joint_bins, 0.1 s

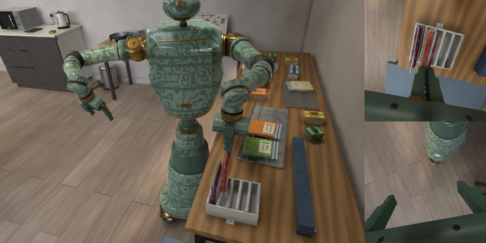R joints 52 83 -53 115 144 -124 100, 295 -398 1094, -31 15 -94, 42 91 0, 110. L joints 93 19 -84 53 126 -115 58, 598 170 1144, 0 -3 -100, 25 97 -3, 4. Torso joints 446. Base. Camera 1271 78 1702, -83 -8 -55, -6 100 -6

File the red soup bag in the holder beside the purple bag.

128 128 128 128 128 128 129 255 124 136 129 143 118 139 129 1 128 128 128 128
